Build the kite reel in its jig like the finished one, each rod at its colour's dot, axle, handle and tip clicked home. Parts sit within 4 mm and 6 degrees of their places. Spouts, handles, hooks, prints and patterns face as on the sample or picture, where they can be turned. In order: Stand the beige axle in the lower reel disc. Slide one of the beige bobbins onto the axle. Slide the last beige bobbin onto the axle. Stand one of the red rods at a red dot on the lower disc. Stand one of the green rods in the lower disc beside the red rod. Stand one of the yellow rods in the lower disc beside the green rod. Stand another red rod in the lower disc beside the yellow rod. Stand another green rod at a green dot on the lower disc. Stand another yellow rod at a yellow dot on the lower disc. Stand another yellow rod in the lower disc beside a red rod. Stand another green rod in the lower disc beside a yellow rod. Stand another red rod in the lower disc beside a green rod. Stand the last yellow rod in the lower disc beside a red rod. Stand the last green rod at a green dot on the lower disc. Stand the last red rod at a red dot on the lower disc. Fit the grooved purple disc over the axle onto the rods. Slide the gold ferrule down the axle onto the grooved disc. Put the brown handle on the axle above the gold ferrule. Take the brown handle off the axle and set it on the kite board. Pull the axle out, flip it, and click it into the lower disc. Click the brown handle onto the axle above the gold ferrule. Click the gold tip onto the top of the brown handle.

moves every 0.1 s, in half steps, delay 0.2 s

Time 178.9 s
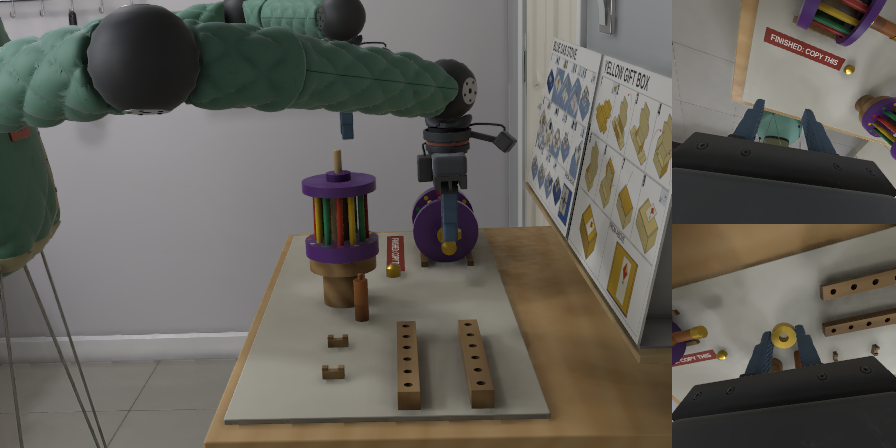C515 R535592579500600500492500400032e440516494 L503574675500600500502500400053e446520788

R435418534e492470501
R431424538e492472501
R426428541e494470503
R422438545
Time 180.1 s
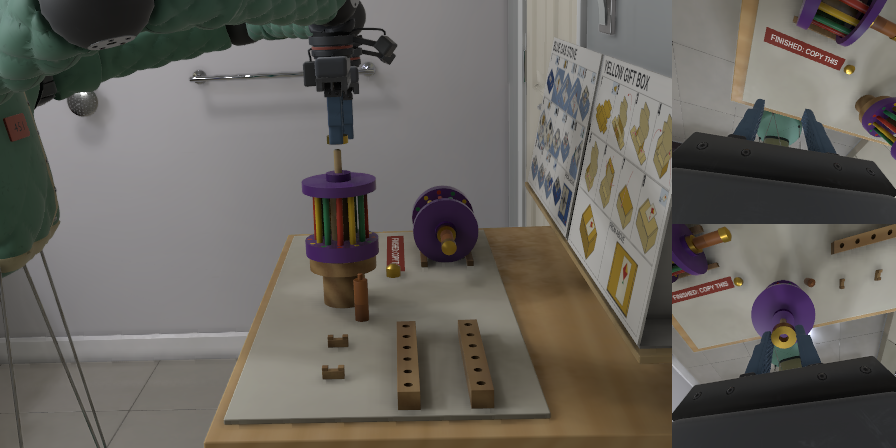C515 R497564600500600500492500400032e433501491 L503574675500600500502500400053e446520788

hold
R496500503
R498504504
R498508502
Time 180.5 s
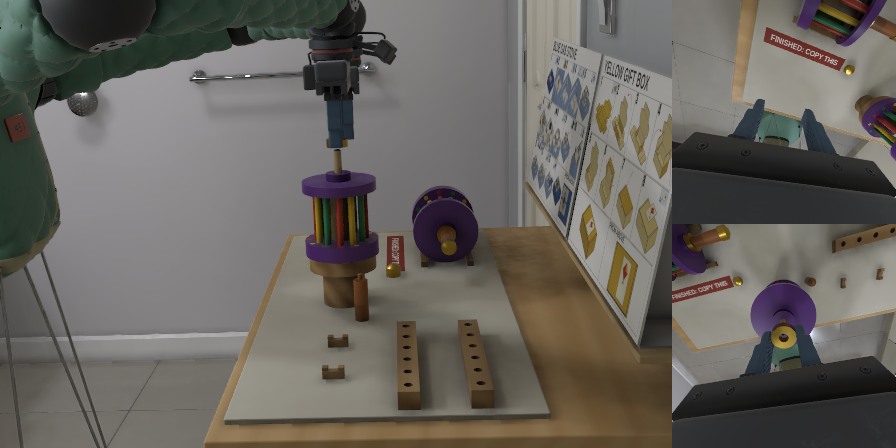C515 R497564600500600500492500400032e433501491 L503573675500600500502500400053e446520788

R498512502
R498526502
R498536502
R498536502
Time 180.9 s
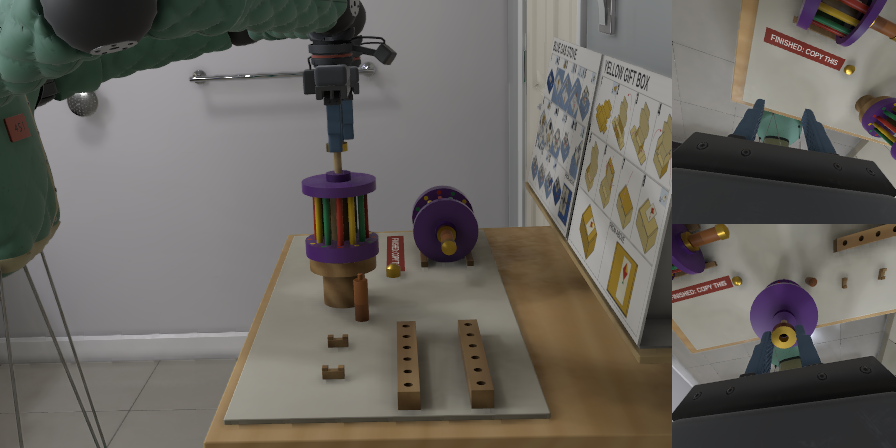C515 R497567601500600500492500400032e434503491 L503574675500600500502500400053e446520788

R498526500
R496512500
hold
hold
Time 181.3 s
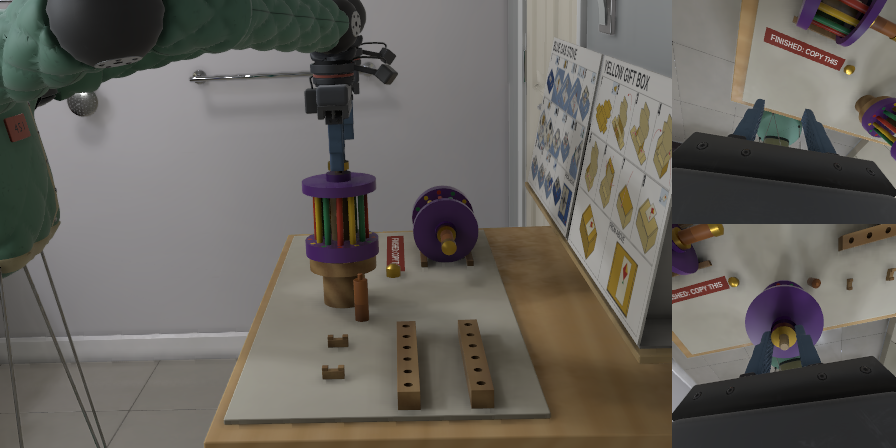C515 R497574600500600500492500400032e435506491 L503574675500600500502500400053e446520788

hold
R498498502502500500516
hold
hold
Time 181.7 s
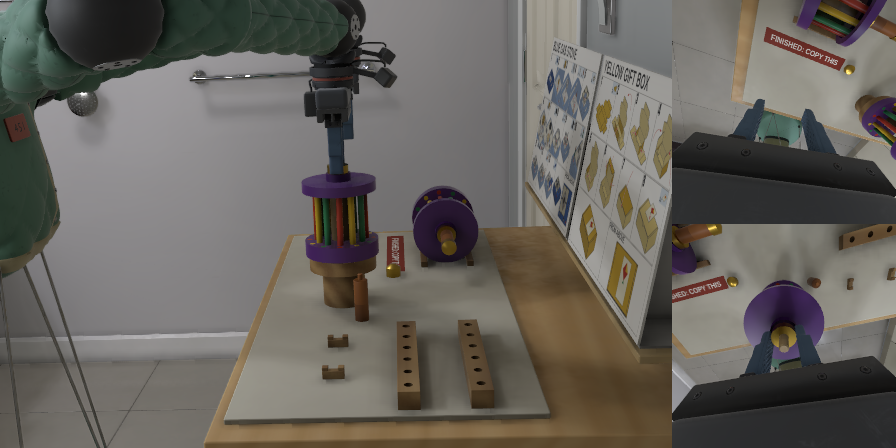C515 R497575601500600500492500400032e435507491 L503573675500600500502500400053e446520788

R498496502
hold
hold
R498494502
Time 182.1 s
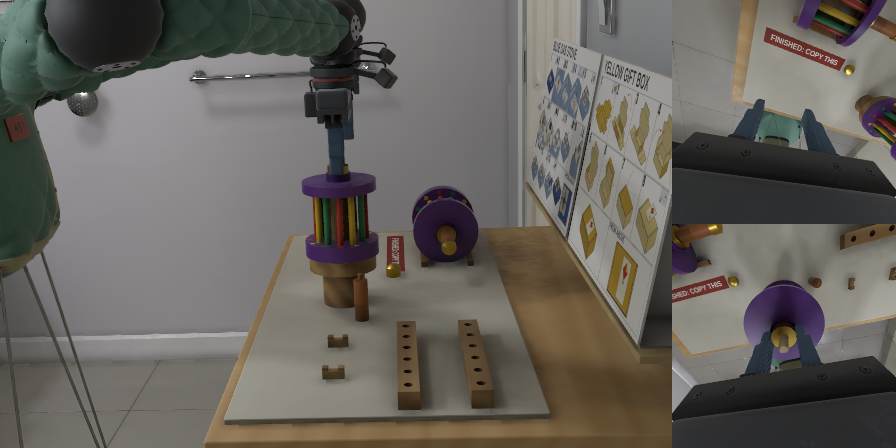C515 R497575600500600501492501400048e434507491 L503574675500600500502500400053e446520788

R498480502e507490511
R498464502500504500500
R498448500500516502500
R498444496499530506500
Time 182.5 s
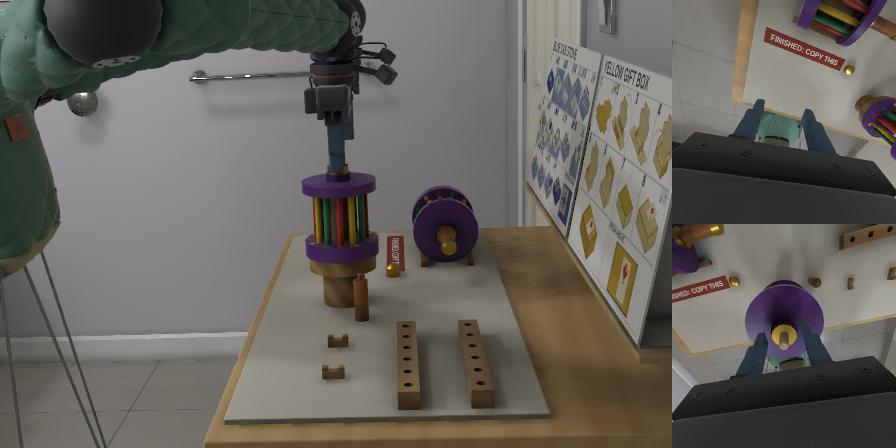C515 R497571601500600501491501400048e434504491 L503574675500600500502500400053e446520788

R504456482501536510500
R512476469503538510500
R517490460503540508500e493504491
R515500460503538508500
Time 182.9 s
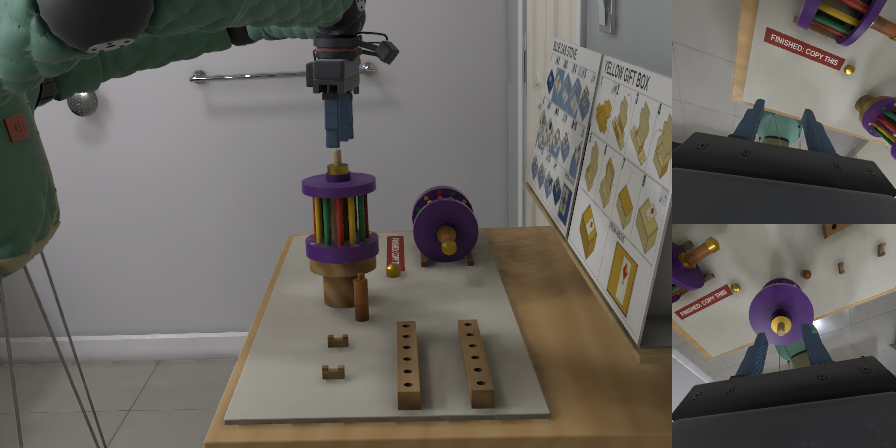C515 R498563597494600502467500406048e432502490 L503574675500600500502500400053e446520788

R511508459505538509500
R509514461505538509494
R506518465505538507500
R504524468505538507500e490520485
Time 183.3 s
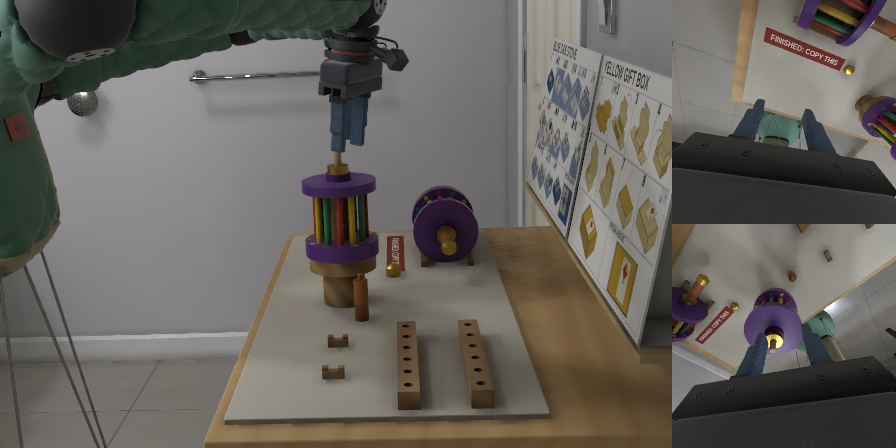C515 R501565588489599508441500419048e428504485 L503574675500600500502500400053e446520788

R501532474507538507500e490522485
R501536478507540507500e492526485
R498540486507540505500e494528487
R497540490507538505500e494526487
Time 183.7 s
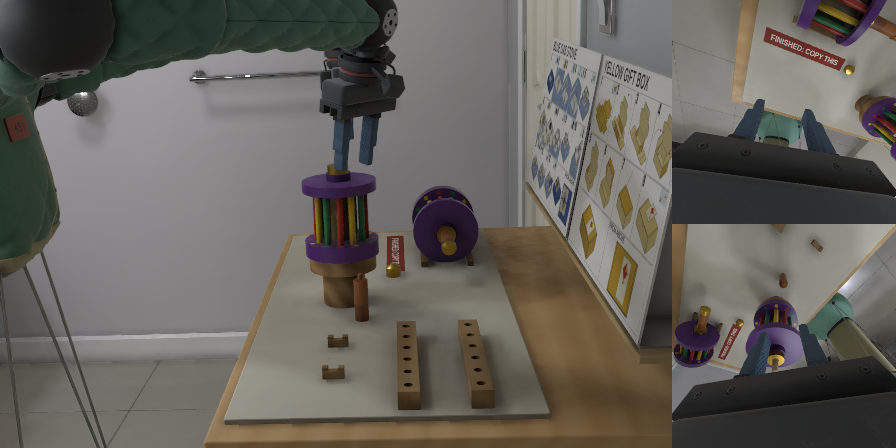C515 R502572582487598517421500439042e423509480 L503573675500600500502500400053e446520788

R497542494508538503500
R496542498508538503500
R496544500510538503500
R498542502510538503500
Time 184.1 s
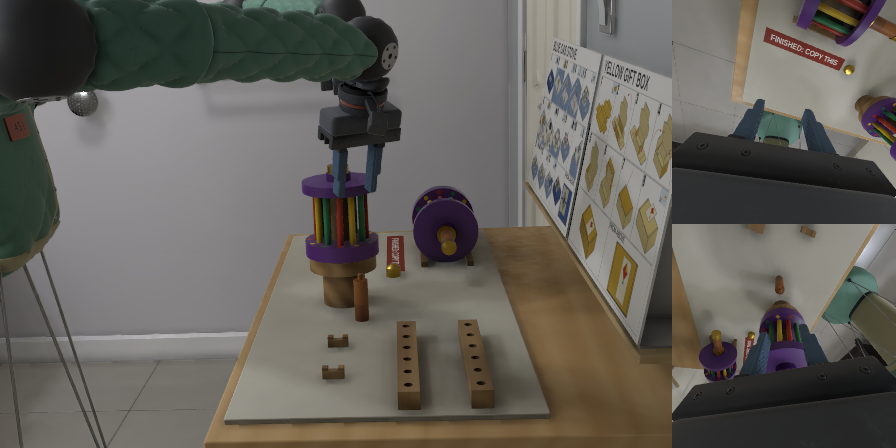C515 R502582580490596526407500464042e419514476 L503574675500600500502500400053e446520788

R500544502510538501500
R500544504510538501500e493520491
R500544504510538501500e495518493
R500544502508538499500e495518493
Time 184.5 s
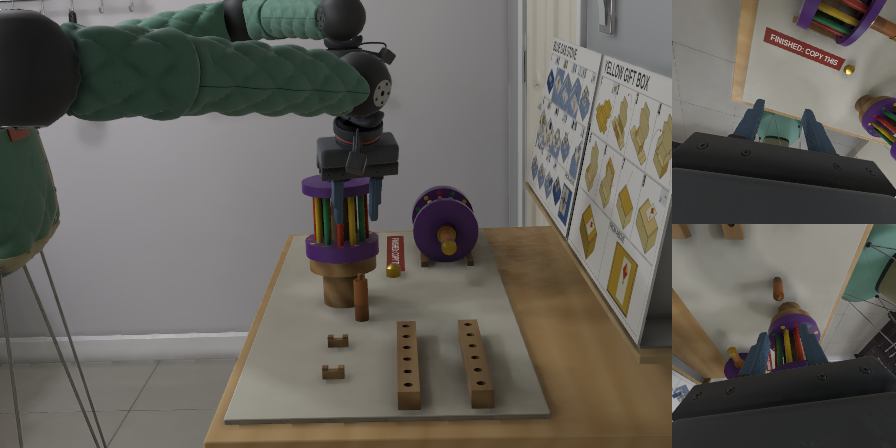C515 R502592580497594535400500492042e415519472 L503574675500600500502500400053e446520788

R502544502508538499500
R502544504508534499500
R500540504506524499500
R500534502504514498500
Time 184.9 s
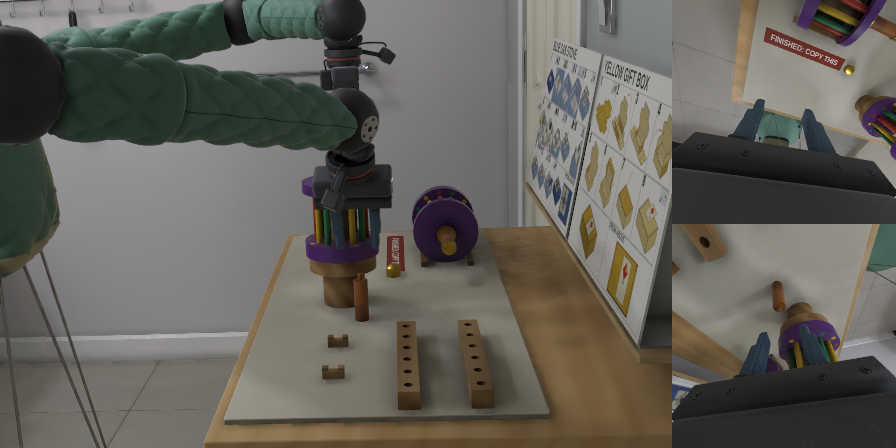C515 R503602580507591540402500519042e412523470 L503573675500600500502500400053e446520788

R500520502
hold
R498496502
hold
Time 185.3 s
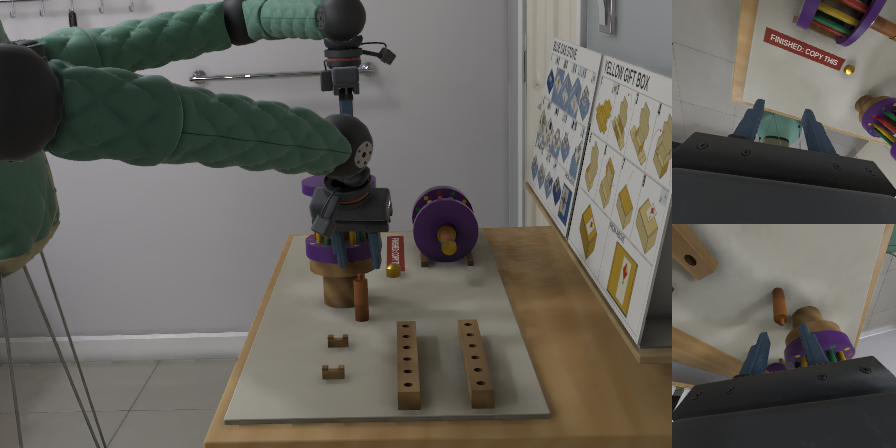C515 R503607580510591541403500525042e412525469 L503574675500600500502500400053e446520788

R498498502
R498510502
R498526502
R498544502e523516513
R498550502e523514513
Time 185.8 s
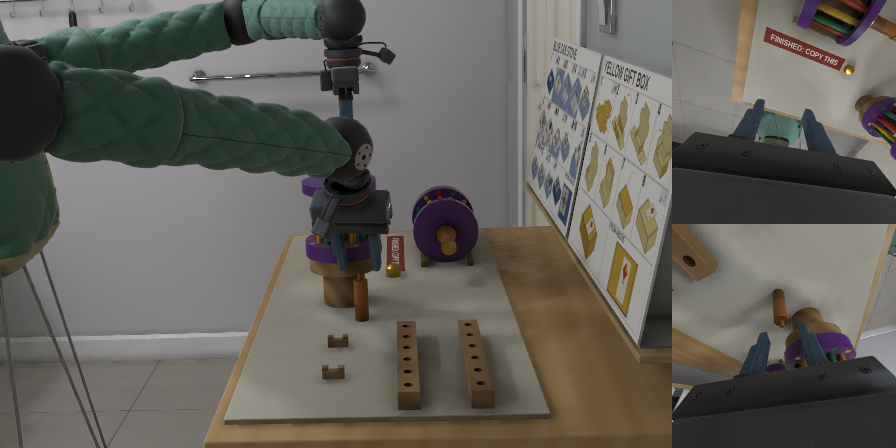C515 R503610580510591541403500525042e413526469 L503573675500600500502500400053e446520788

R498546500
R498534500
R498516502
hold
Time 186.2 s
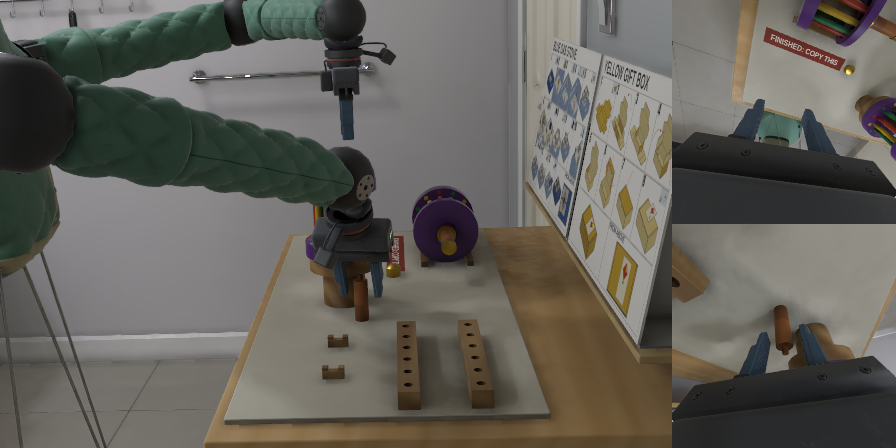C515 R503620580510591541403499525042e415529470 L503574675500600500502500400053e446520788

hold
R498496502498500500460
R498498502498500500460
R498498502500500500460
R498496502500500498469
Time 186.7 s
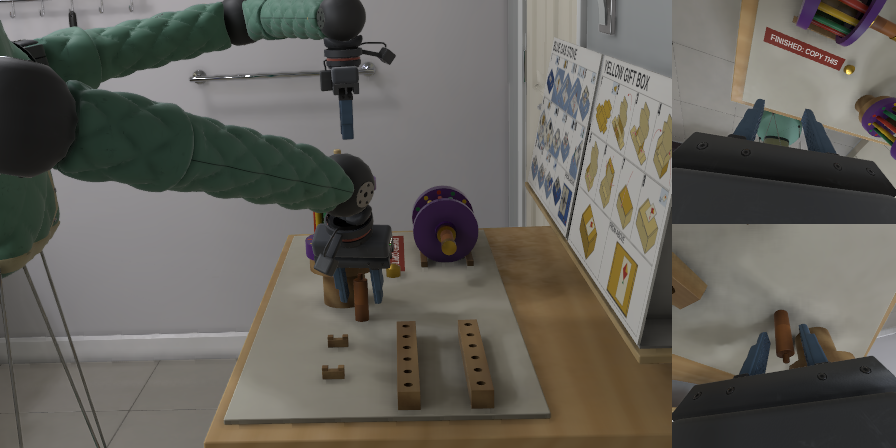C515 R503621580510591540403500525041e415529471 L503573675500600500502500400053e446520788

R498496502
R498496502500500500500
R498494502
R498482502
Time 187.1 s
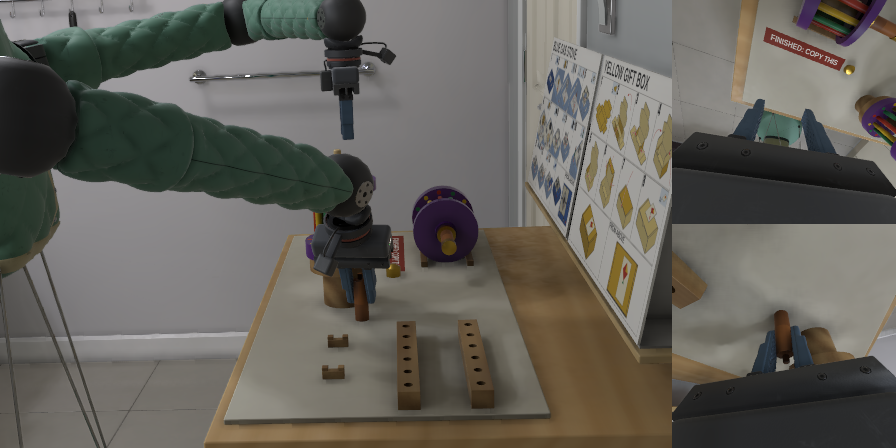C515 R503621580511591541403500525020e415529470 L503574675500600500502500400053e446520788

R498466502
R498438502
R498414502e498472502
R498396502e496466502
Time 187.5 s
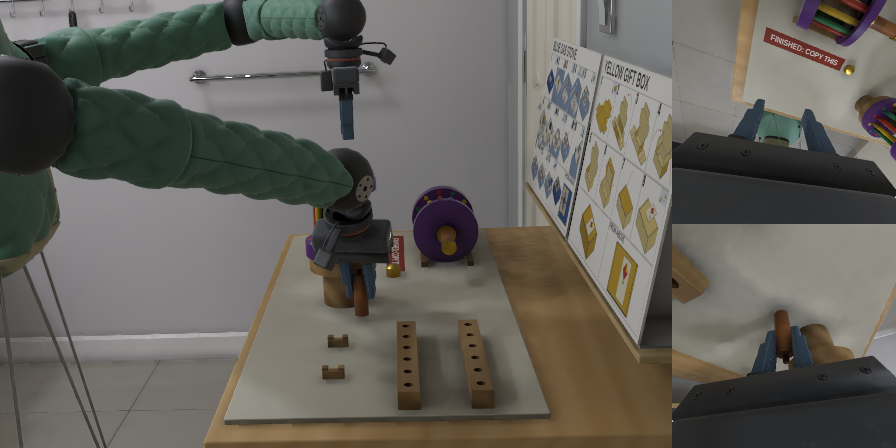C515 R503616580511591541403500525020e413528470 L503574675500600500502500400053e446520788

R498392502e496468502
R498394504e500472504
R497390506e501468506
R495392509e505470509
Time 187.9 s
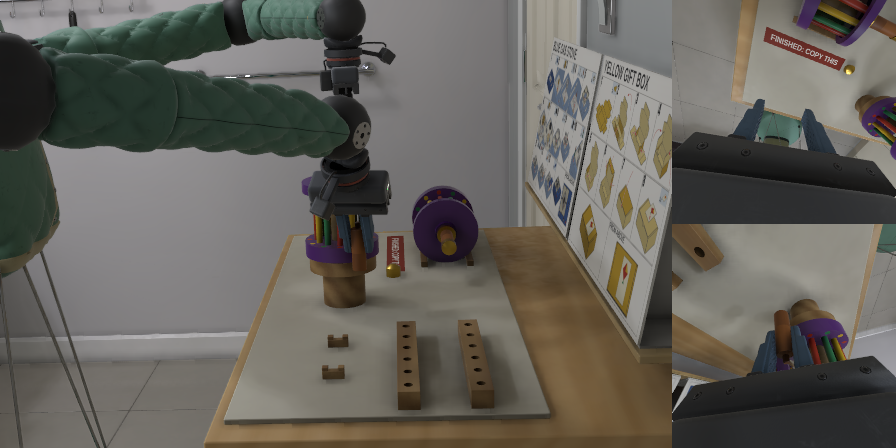C515 R503595580511591541403500525020e410520468 L503573675500600500502500400053e446520788

R492390515e507468511
R491394523e512462516
R488396531
R484410546
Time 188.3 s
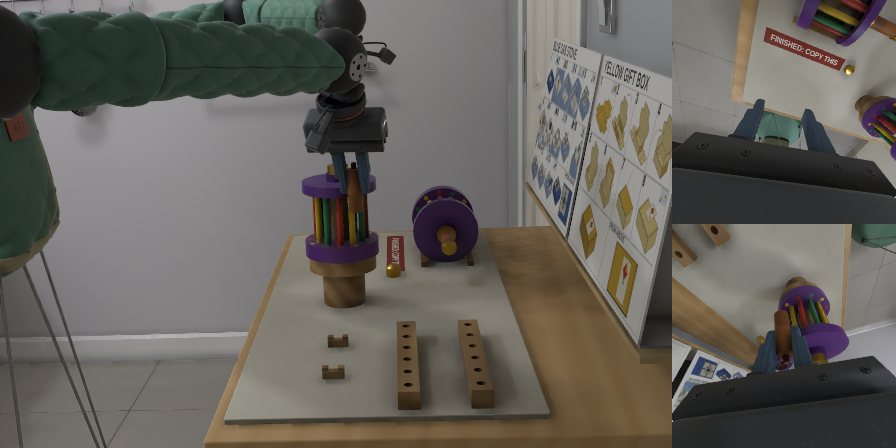C515 R502573582511591541403500525020e408513469 L503574675500600500502500400053e446520788

R478430562
R477460574
R481488572e544478536
R488504551e535484528
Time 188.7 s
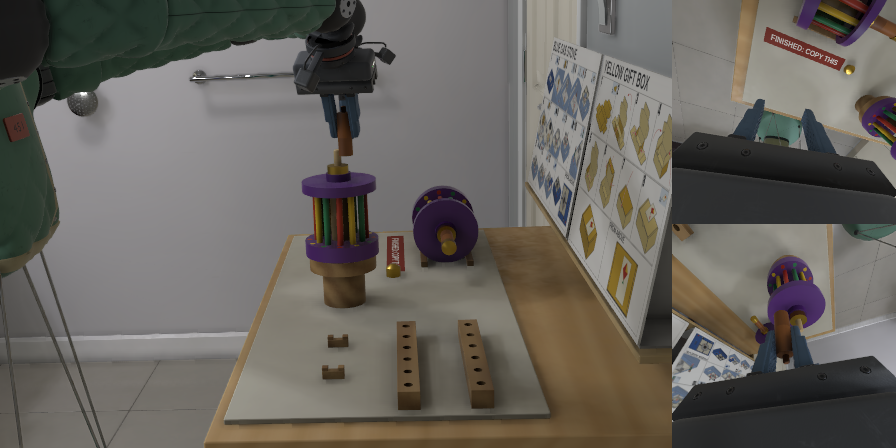C515 R499556593511591541403500525020e413506474 L503573675500600500502500400053e446520788

R493508527
R495506511
hold
hold
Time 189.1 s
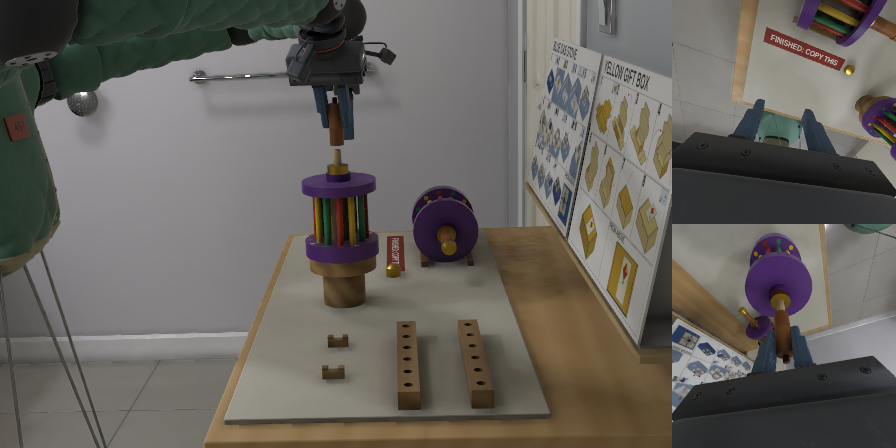C515 R497557602510591541403500525020e417503477 L503574675500600500501500400053e446520788

hold
hold
hold
hold
R500498502
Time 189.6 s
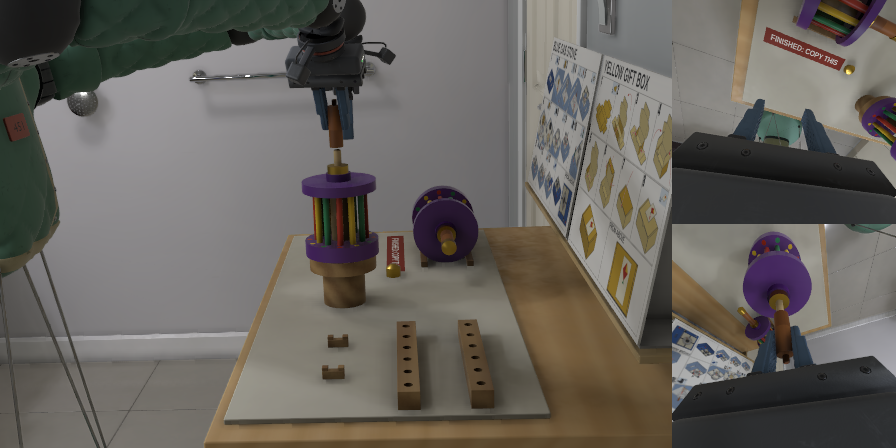C515 R497557602511591541403500525020e417503477 L503574675500600500502500400053e446520788

hold
R498498504
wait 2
R498498502
R496502500
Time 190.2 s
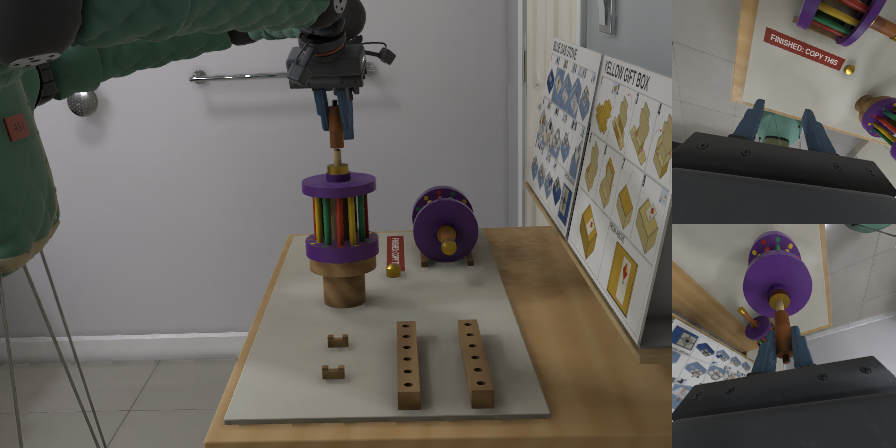C515 R497558602511591541403500525020e417503477 L503574675500600500502500400053e446520788

R496510500
R498516502
R498522502
R498526502
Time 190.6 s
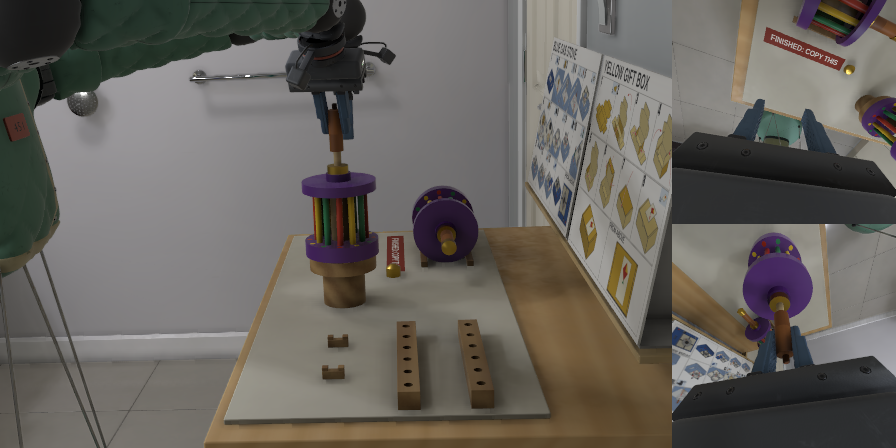C515 R497560602511591541403500525020e417505477 L503573675500600500502500400053e446520788

R498524502
R498518504
R498514504
R498518504
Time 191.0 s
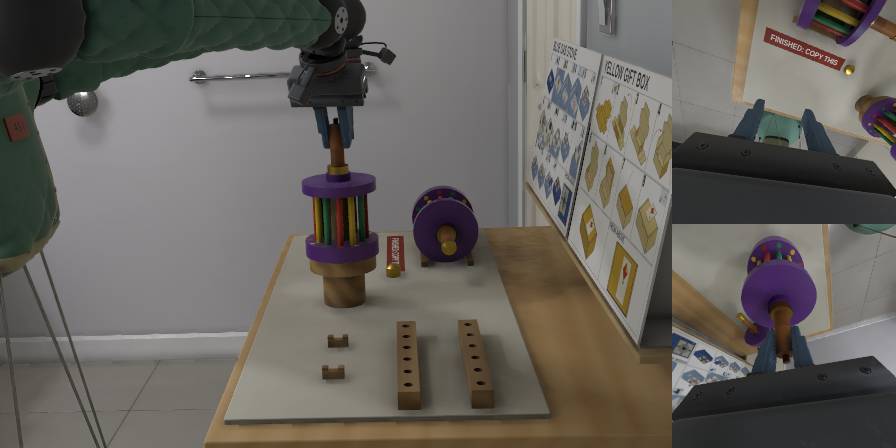C515 R497565602511591541403500525020e418507477 L503573675500600500502500400053e446520788

R498520502
hold
hold
R500520504498500502500
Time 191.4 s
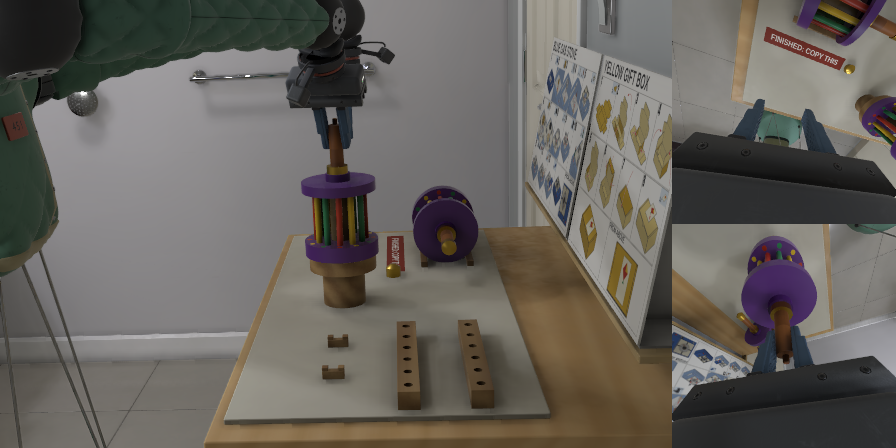C515 R497565602511591541403501525020e418507477 L503573675500600500502500400053e446520788

hold
hold
R496510503
R496500503500500500515e509496509
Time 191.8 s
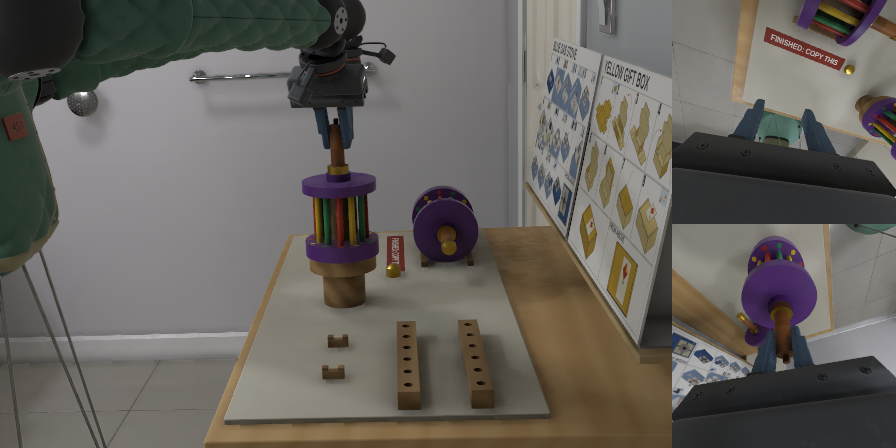C515 R497565602511591541403500525020e418507477 L503574675500600500502500400053e446520788

hold
hold
R496494502
hold
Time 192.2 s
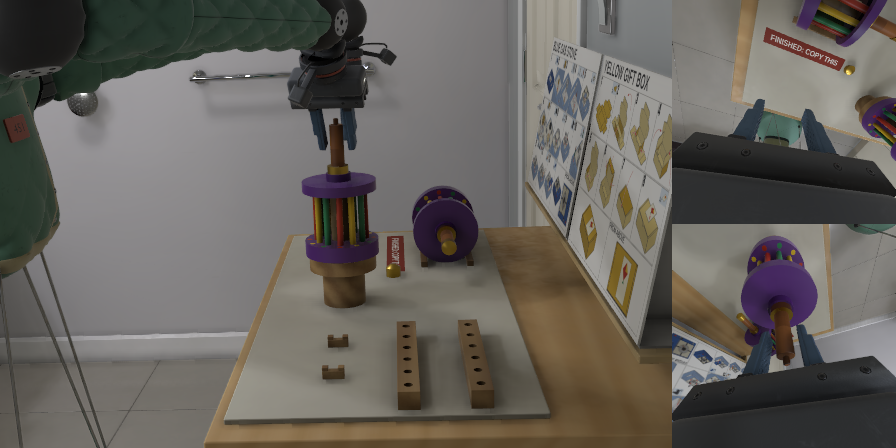C515 R498565602511591541403500525035e418506477 L504574675500600500502500400053e446520788

R496486502
R498476504
R500460504
R500450504
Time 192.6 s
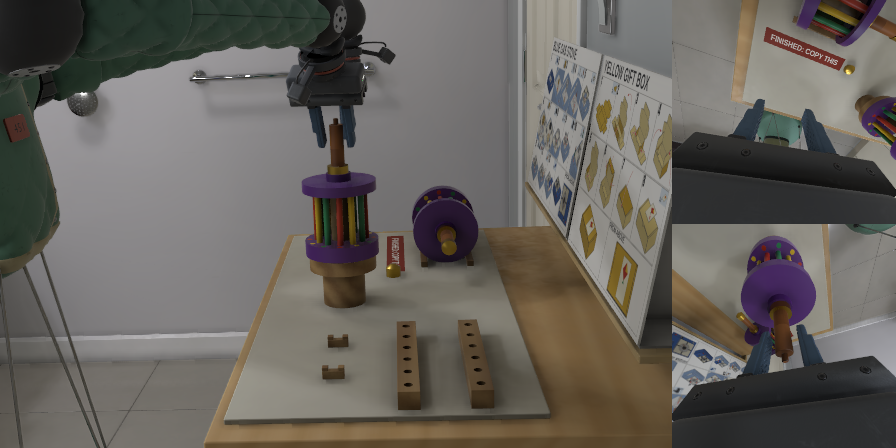C515 R497563602511591541403500525035e417505477 L503573675500600500502500400053e446520788

R498456504
R498468504
R498482502
R498492502
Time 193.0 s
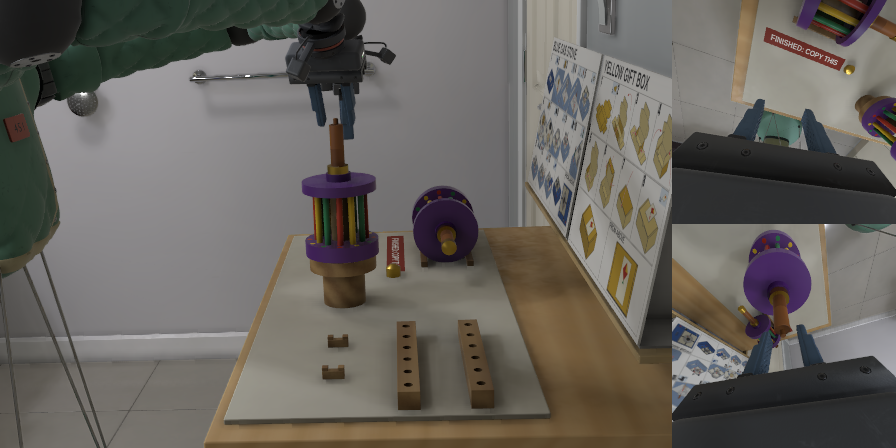C515 R497555602511591541403500525035e417503477 L503573675500600500502500400053e446520788

hold
R498498504500500500475
hold
hold
hold
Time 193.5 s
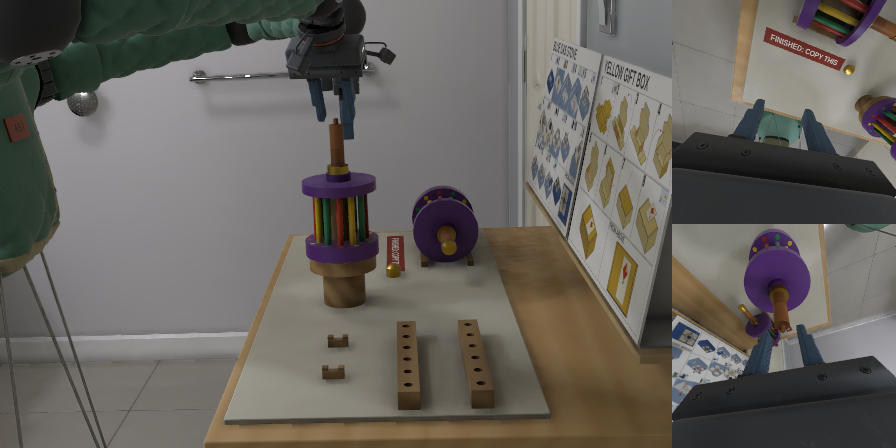C515 R498554602511591541403500525034e417503478 L503573675500600500502500400053e446520788

hold
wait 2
R498504502
R498510502
R498514502e511500507
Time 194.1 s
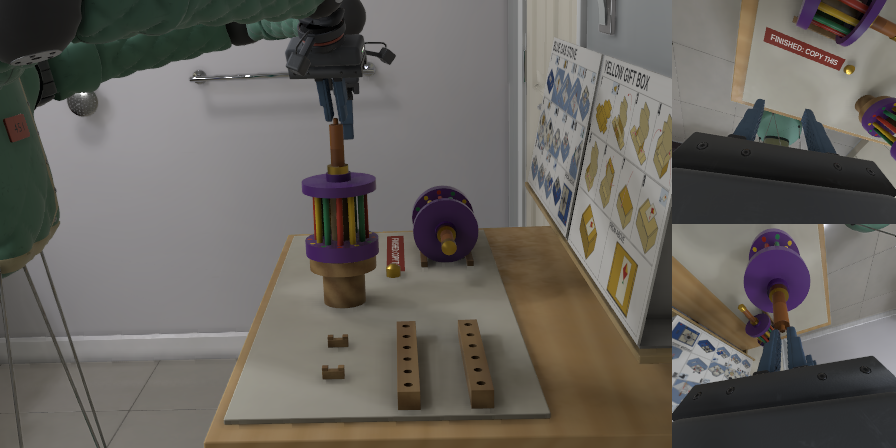C515 R498554602511591541403500525010e417503478 L503573675500600500502500400053e446520788

R496518502e511500507
R496526502e513506508
R498532502498500502500e517514508
hold
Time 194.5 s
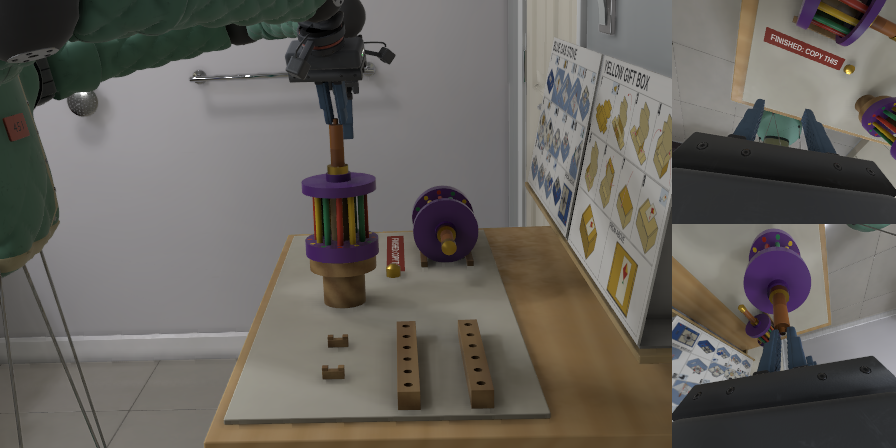C515 R497555602511590541403501525010e417502477 L503573675500600500502500400053e446520788

R502532502
hold
hold
hold
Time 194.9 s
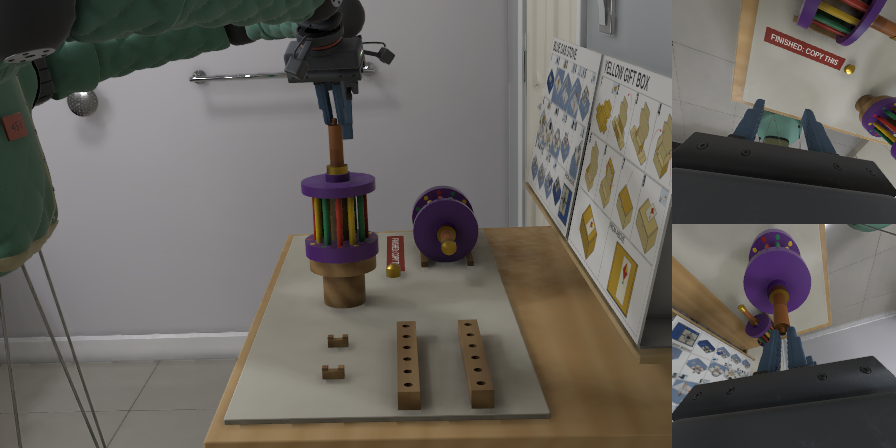C515 R497555602511590541403501525010e417503477 L503574675500600500502500400053e446520788

R498514502
R498498502498500502525
R498496504
hold
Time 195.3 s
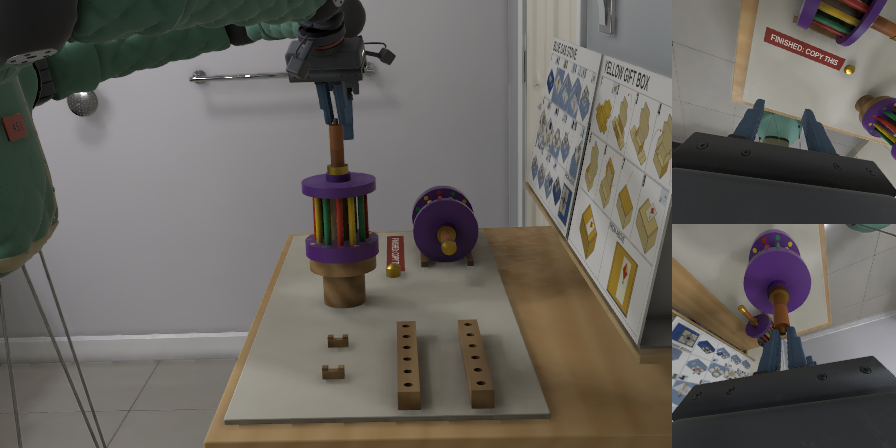C515 R498555602510591541403500525010e417503478 L503574675500600500502500400053e446520788

hold
hold
R496504502
R498516502
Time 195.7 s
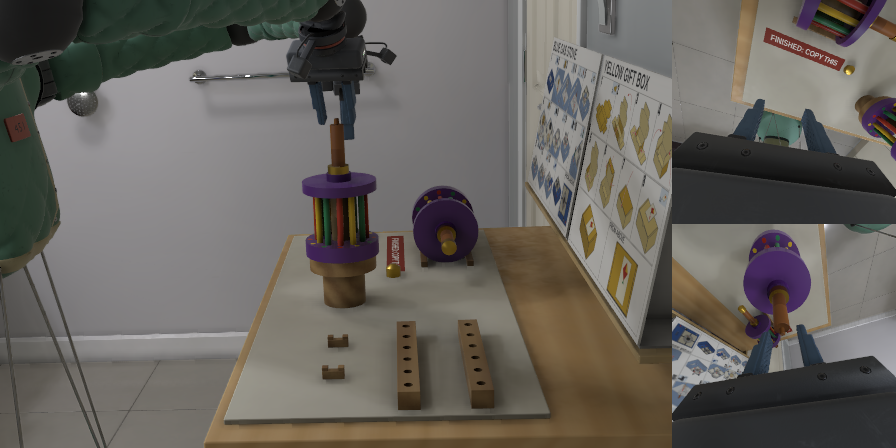C515 R497555602510591540403500525035e417503478 L503573675500600500502500400053e446520788

R498532500
R498538500
R498534500
R498522502e513506508
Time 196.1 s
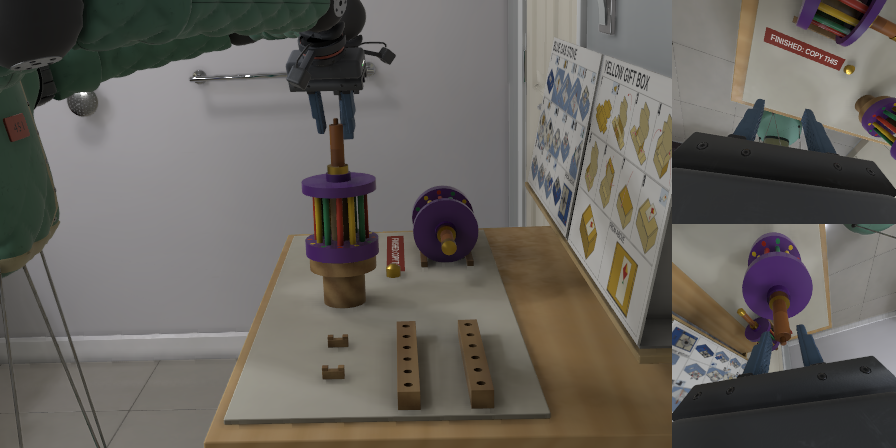C515 R497561602510591540403500525035e418505477 L503574675500600500502500400053e446520788

R496510502
hold
R498498502
R500498502500500500465
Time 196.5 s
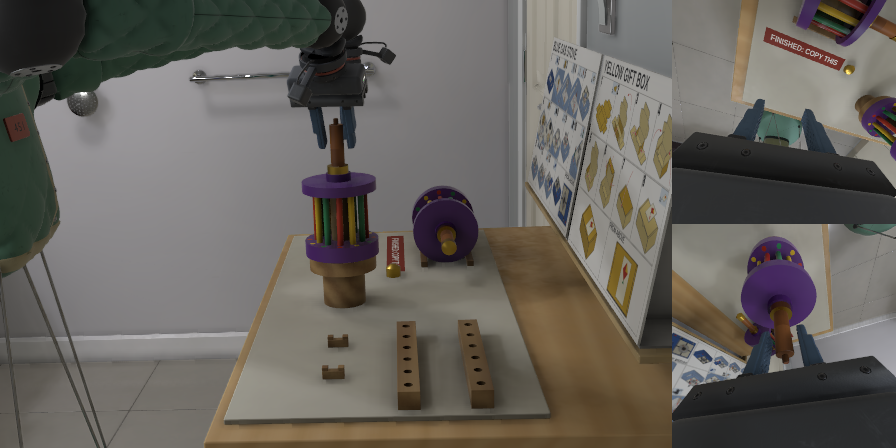C515 R497565602510591540403500525035e418506477 L503573675500600500502500400053e446520788

hold
hold
hold
hold
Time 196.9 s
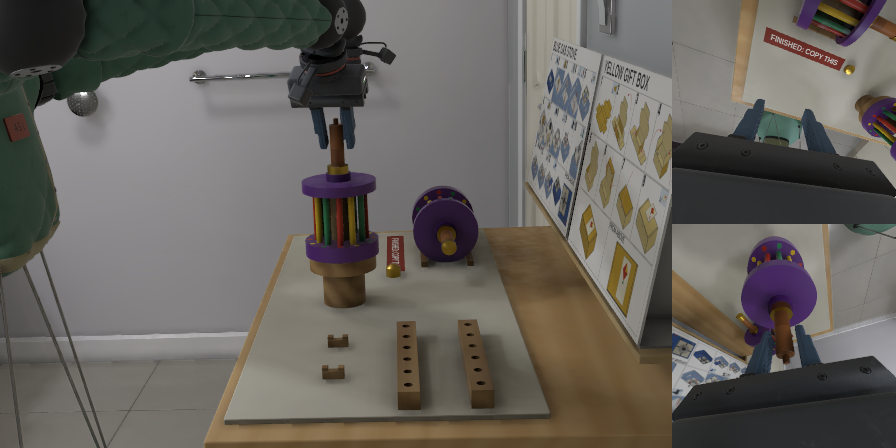C515 R497565602510591540403500525020e418506477 L503574675500600500502500400053e446520788

hold
hold
R498494502
R498492502
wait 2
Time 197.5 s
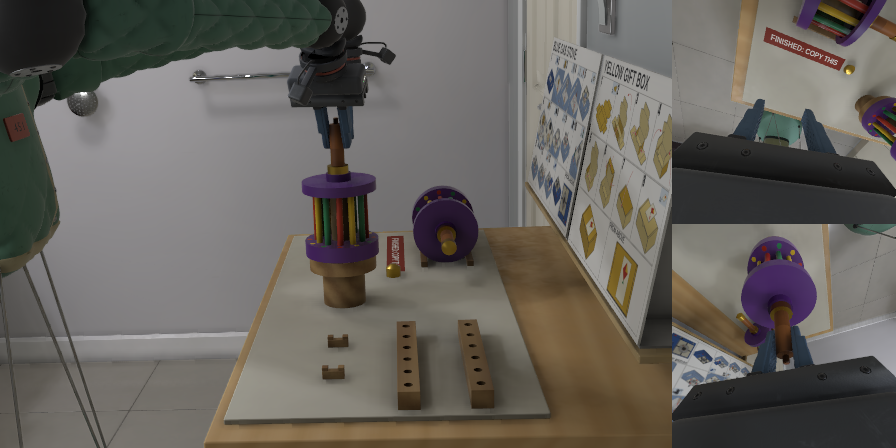C515 R497564602510591540403500525020e418506477 L503573675500600500502500400053e446520788

hold
R498484504
R498470504
R496464502
R496468502
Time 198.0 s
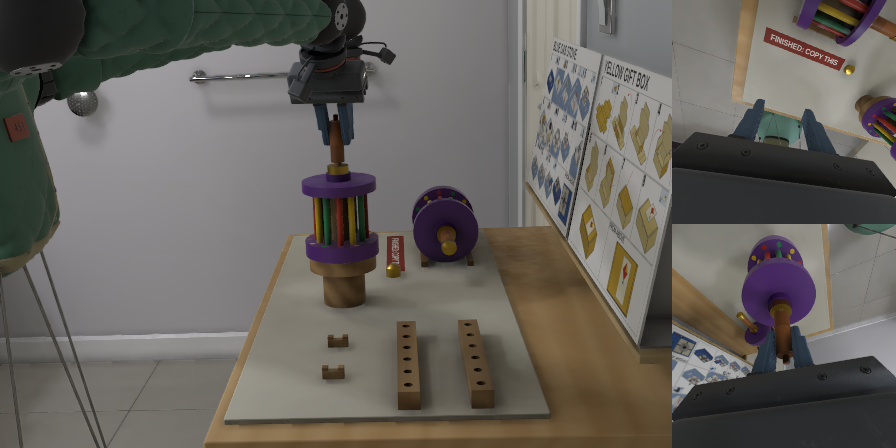C515 R498561602510591540403500525020e418505477 L503574675500600500502500400053e446520788

R498480502
hold
hold
hold
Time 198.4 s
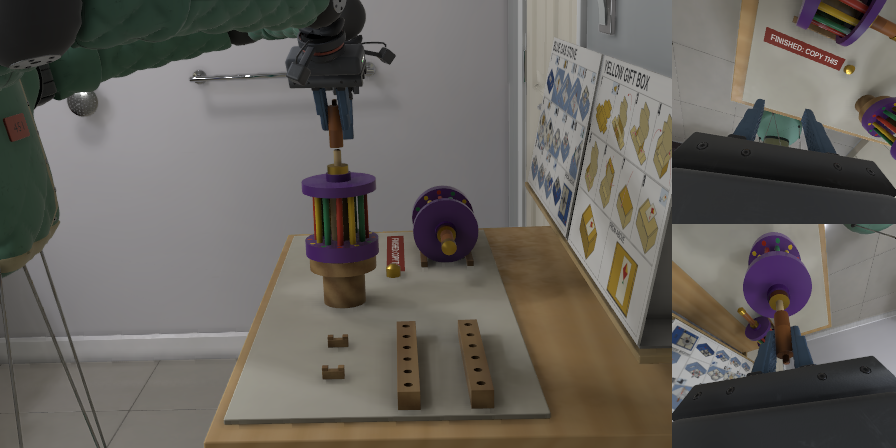C515 R497558602510591540403500525020e417504477 L503574675500600500502500400053e446520788

R498500502
R498504502
R498510502
R498514502
R498522502
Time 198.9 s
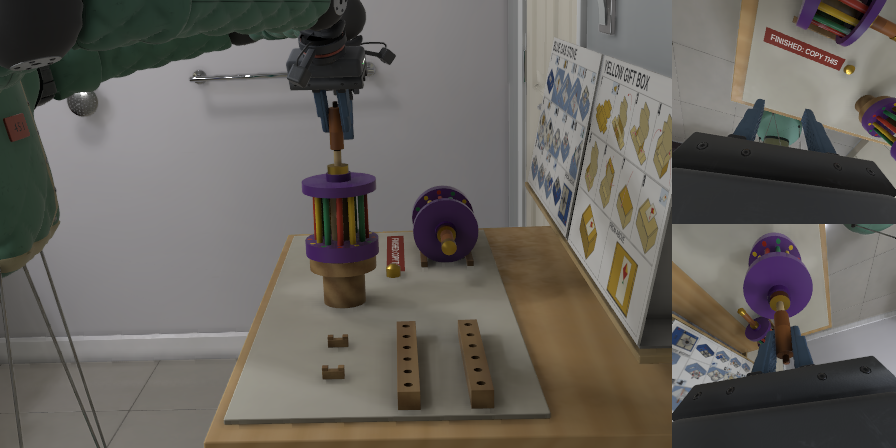C515 R497559602510591540403500525020e418505477 L503573675500600500502500400053e446520788

R498526502e513506508
R498524502
R498518504
R496516503
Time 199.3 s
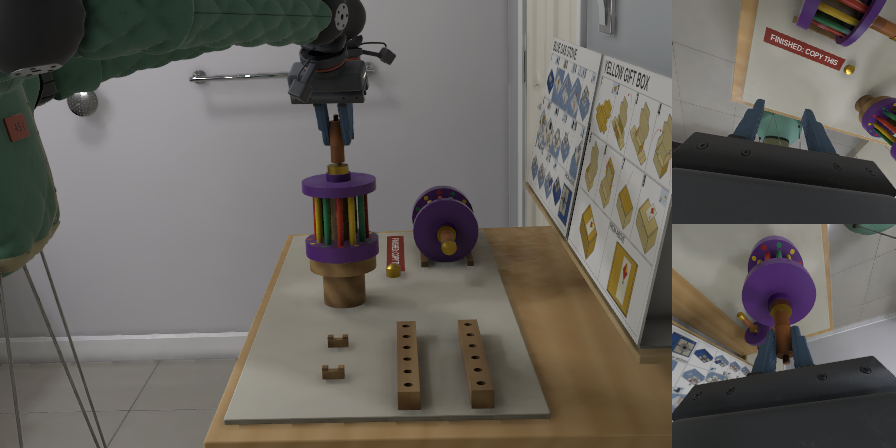C515 R498565602510591541403500525020e418506477 L503574675500600500502500400053e446520788

R496522502
R498528502
R500534502
R500536504
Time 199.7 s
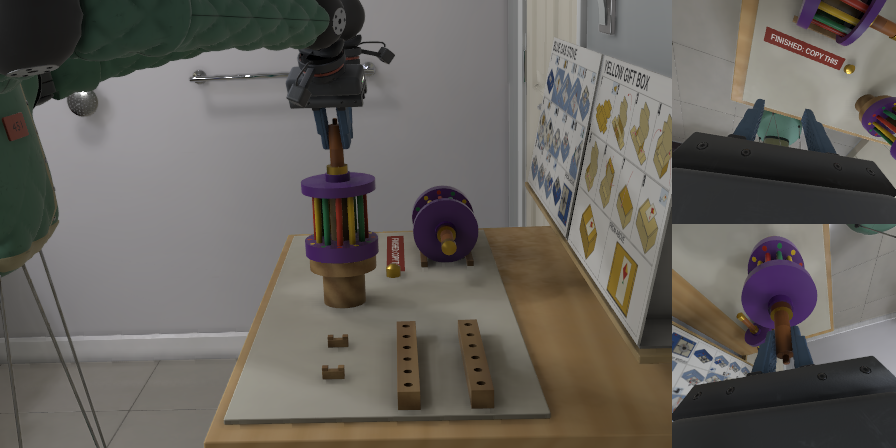C515 R497565602511591541403501525020e418506477 L503573675500600500502500400053e446520788

hold
hold
hold
hold
